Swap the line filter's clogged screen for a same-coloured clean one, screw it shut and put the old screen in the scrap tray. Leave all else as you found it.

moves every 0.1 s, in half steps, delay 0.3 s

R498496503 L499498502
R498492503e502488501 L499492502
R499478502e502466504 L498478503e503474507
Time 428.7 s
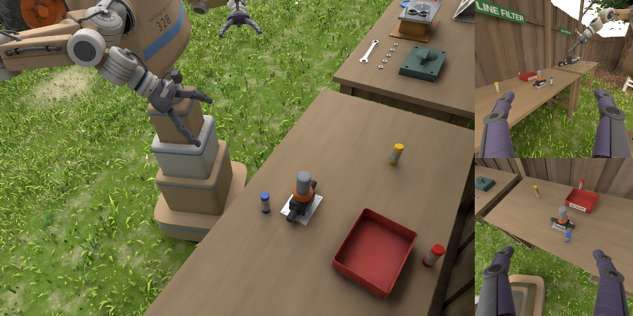C548 R465634401568573497483512402126t500426646i500574647e363573397 L491644537504507400400495496126t500575646i500426647e443650637

R499460502e501446506 L498460503e503456512
R498450503e501440506 L498450503e505448511
R498448503e501440506 L498450503e504448508
R497454500e502444504 L499454502e503450507
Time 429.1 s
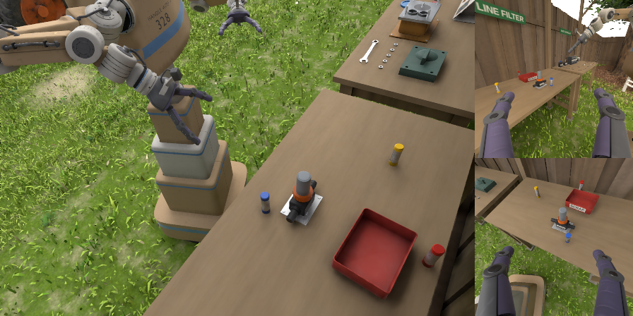C548 R465631401568573497483512402126t500426646i500574647e364570397 L491641537504507400400494496126t500575646i500426647e444647638

R499468502e504454501 L497470500e501456506
Re503476500 Le499476504
R498496503 L499496502
hold
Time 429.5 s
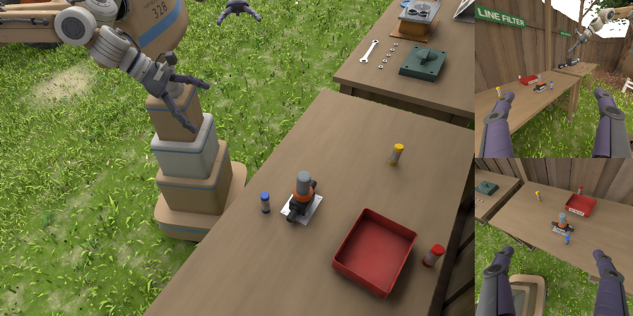C548 R465621401568573497483512402126t500426646i500574647e364558398 L491631537504507400400494496126t500575646i500426647e444636640

hold
hold
E504501
E523506
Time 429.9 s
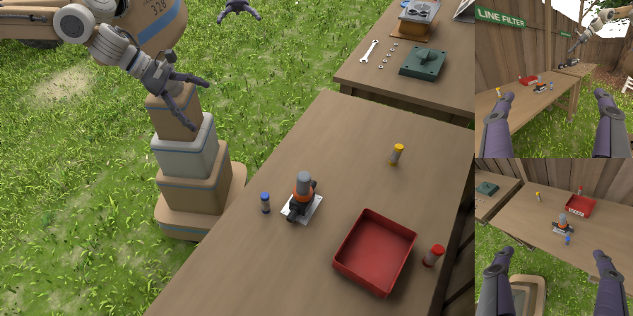C548 R465620401568573497483512402126t500426646i500574647e364555398 L491631537504507400400494496126t500575646i500426647e444633640

E554514
E588523
E613530
E622532
E614530
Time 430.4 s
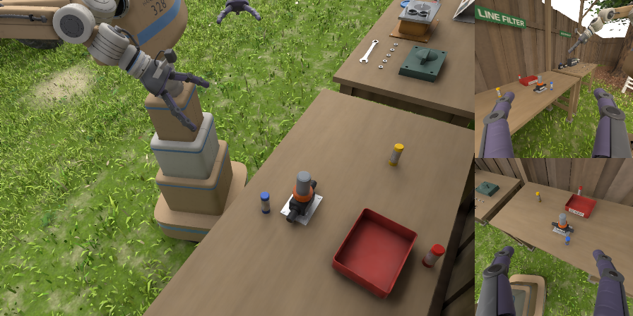C548 R465620401568573497483512402126t500426646i500574647e364555398 L491631537504507400400494496126t500575646i500426647e445633640

E588523
E553514
hold
hold
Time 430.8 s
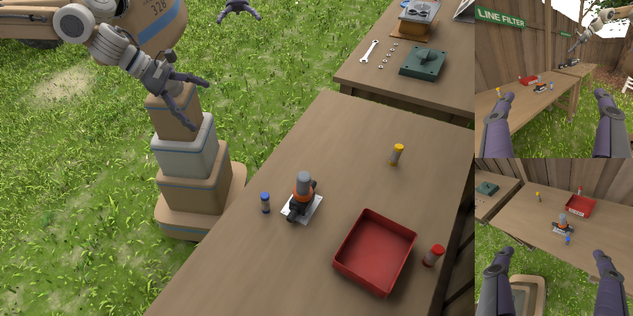C548 R465620401568573497483512402126t500426646i500574647e364555398 L491631537504507400400494496126t500575646i500426647e445633640

hold
hold
hold
hold
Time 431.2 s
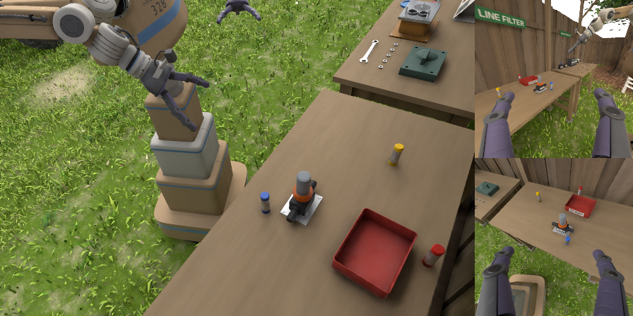C548 R465620401568573497483512402126t500426646i500574647e364555398 L491631537504507400400494496126t500575646i500426647e445633640

B501500500
B505499498
L498498502 B513497494
B521496491
B528494488
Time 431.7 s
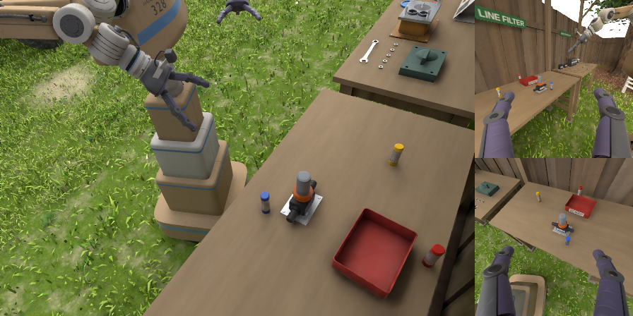C548 R465620401568573497483512402126t500426646i500574647e364555398 L491631537504507400400495496126t500575646i500426647e445633640

B534493485
B540492483
B545491481
B548490480
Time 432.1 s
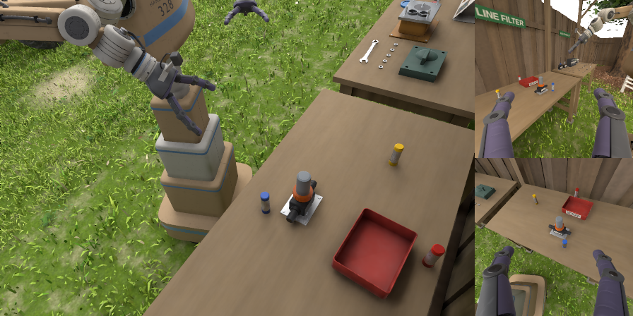C548 R470620395568573495480512403126t500426646i500574647e369555396 L500631531501507400400495499126t500575646i500426647e455633636

B548490479
B547490480
B546490481
B544490481
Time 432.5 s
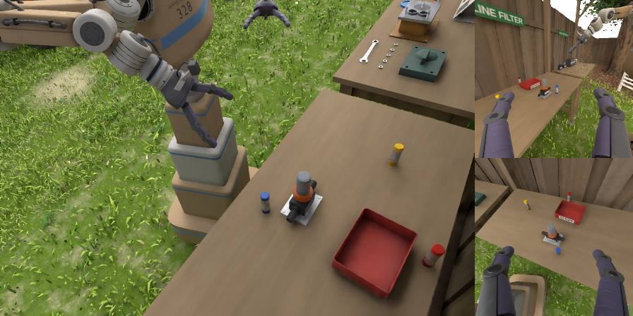C548 R481620384567573491474512404126t500426646i500574647e379555391 L518631517495507400400494504126t500575646i500426647e478633626

B539492483
B533493486
B526495489
B519496492
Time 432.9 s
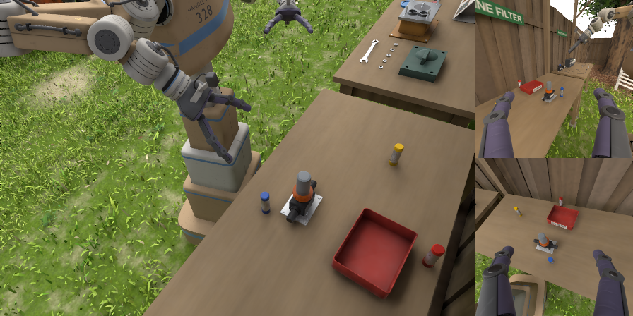C548 R490620372567573487469512406126t500426646i500574647e389554385 L535631503490507401401494510126t500575646i500426647e501633614

B511498495
hold
hold
hold
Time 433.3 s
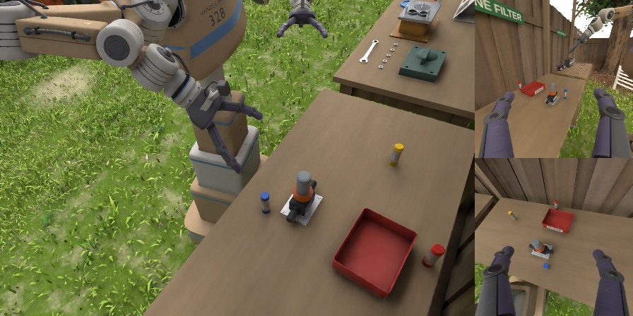C548 R495620365566573485466512407126t500426646i500574647e394554381 L544631495487507401401494513126t500575646i500426647e515633606

hold
hold
hold
hold
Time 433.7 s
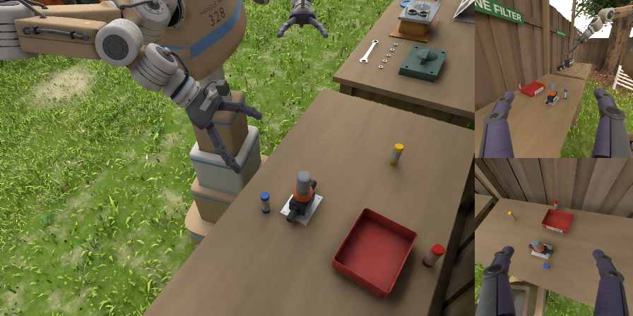C548 R495620365566573485466512407126t500426646i500574647e395554381 L544631495487507401401495513126t500575646i500426647e516633605

hold
hold
R501496504
R510496504503502497500
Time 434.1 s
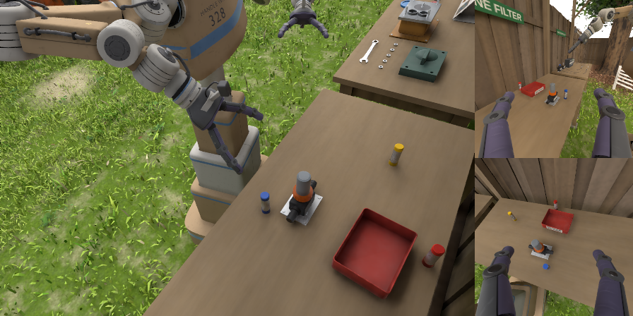C548 R495620365566573485466512407126t500426646i500574647e395555380 L544631495487507401401494513126t500575646i500426647e516633605

R525496509505504491500
R538496515508504488500
R549492521510506483500e529512476
R562490527515510479500e535518469
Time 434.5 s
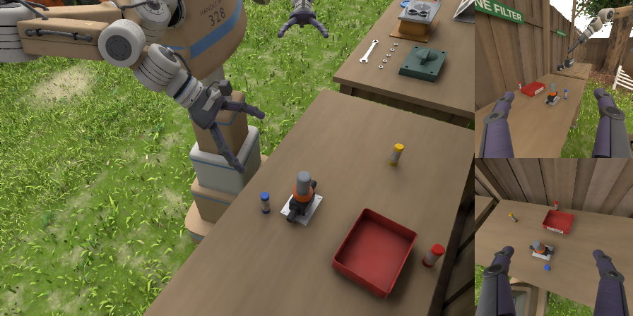C548 R497620366567572485465514407126t500426646i500574647e396555380 L544631495487507401401494513126t500575646i500426647e516633605

R572488534522514474500e544530463
R581484541529516469500e547544460
R583480547535520464500e549552461
R583476551545524463500e554562463
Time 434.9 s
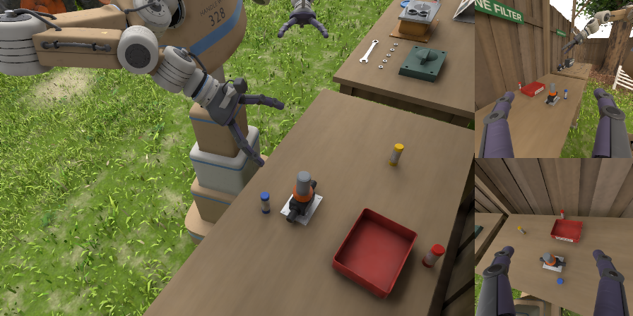C548 R509619370575565488462527411126t500426646i500574647e401558374 L544631495487507401401494513126t500575646i500426647e516633605

R579470553557528460500
R574468552569532458500
R564470543580538458500
R554474533593546459500e561612495
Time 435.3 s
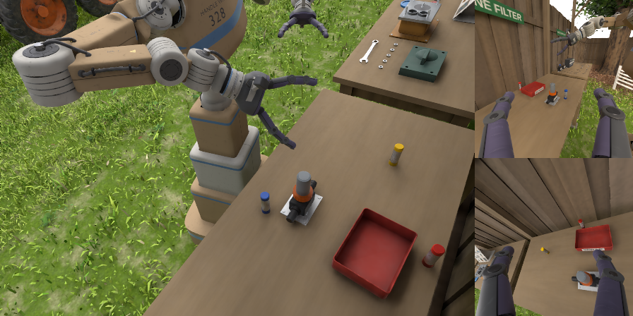C548 R527615380588547491461561431126t500426646i500574647e412569366 L544631495487507401401495513126t500575646i500426647e516633605

R540480521611550460500e553624509
R529490508625552462500e545620521
R520498503628546465500e538604530
R515506500632544465500e532598537
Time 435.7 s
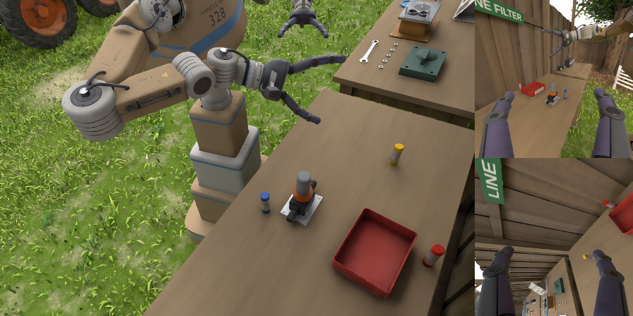C548 R541609387596526486473596495126t500426646i500574647e425589362 L544631495487507401401494513126t500575646i500426647e516633605

R511510496630542464500e526590544
R507516491630544464500e524586549
R503524486630544464500e520582557
R499532486628546465500e518578562
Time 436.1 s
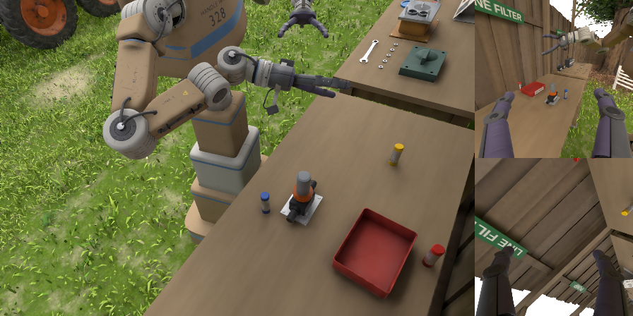C548 R545610387594521474509560580126t500426646i500574647e433611368 L544631495487507401401494513126t500575646i500426647e516633605

R492540484631552466500e516574567
R485548484627554467500e513566570
R482554488622556467500e510560574
R479562489620560467500e506554575
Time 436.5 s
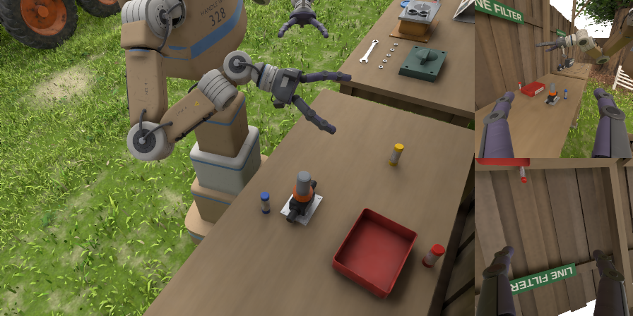C548 R546617384590526465543466584126t500426646i500574647e436628379 L544631495487507401401494513126t500575646i500426647e516633605

R474566493615562470500e506546575
R471566497607562473500e503538572
R466568501602564475500e502532570
R465568505593564478500e500526566
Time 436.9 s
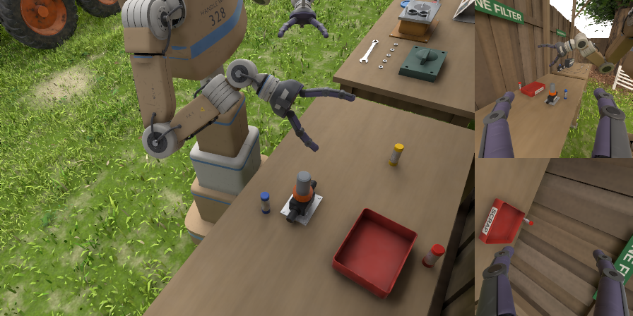C548 R542630381581541459547412503126t500426646i500574647e438641395 L544631495487507401401494513126t500575646i500426647e516633605

R466564507583560482500e499520558
R466562511576558485500e500514554
R468556517568554488500e501510551
R468550517561550491500
